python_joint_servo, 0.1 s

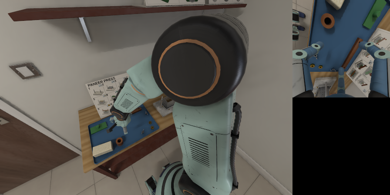R joints -21 11 129 -22 18 48, 396 139 141, 29 4 -96, 95 -13 28, 100, tips 0 -58 146, 50 29 146, -50 29 147. Torso joints 280. Base. Camera 42 169 712, 61 -35 -71, -50 -86 0
arm.servo_j([-0.369, 0.188, 2.251, -0.379, 0.311, 0.832])
arm.gripper.move(0.100)
arm.move_thumb(0.000, -0.058, 0.146)
arm.move_index(0.050, 0.029, 0.146)
arm.move_middle(-0.050, 0.029, 0.147)
torso.move(0.280)
base.move(0.000, 0.000, 0.000)

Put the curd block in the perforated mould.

arm.servo_j([-0.496, 0.298, 2.123, -0.295, 0.440, 0.881])
arm.gripper.move(0.099)
arm.move_thumb(0.000, -0.058, 0.147)
arm.move_middle(-0.050, 0.030, 0.147)
